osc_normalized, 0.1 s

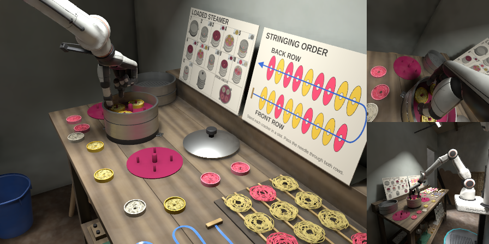R 672 122 132, 0 0 -100, 84 54 0, 41, tips 21 23 177, 21 110 178, 9 61 105, -14 57 94, -30 56 84. Base. Camera 97 -898 613, 59 67 -45, 75 -66 -1

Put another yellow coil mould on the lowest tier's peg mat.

[-0.049, -0.056, 0.054, 0.000, -0.001, 0.006, 0.36, 0.000, 0.000, 0.000, 0.000, 0.000, 0.000, 0.000, 0.000, 0.000, 0.000, 0.000, 0.000, 0.000, 0.000, 0.000, 0.000, 0.000, 0.000]
